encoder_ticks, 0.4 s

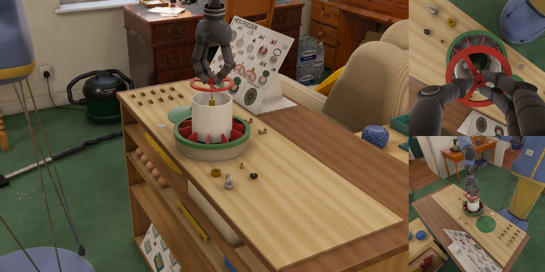R joints 111 48 -120 121 -70 5 39, 646 -270 235, 0 3 -100, -51 86 2, 12, tips 0 -17 176, 15 20 178, -15 15 178. Torso joints 784. Base. Camera 66 -1439 706, 38 81 -46, 90 -43 -1
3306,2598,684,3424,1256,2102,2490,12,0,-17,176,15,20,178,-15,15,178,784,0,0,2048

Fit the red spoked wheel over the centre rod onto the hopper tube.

3283,2593,672,3417,1276,2076,2486,0,0,-6,171,15,11,175,-15,9,175,784,0,0,2048
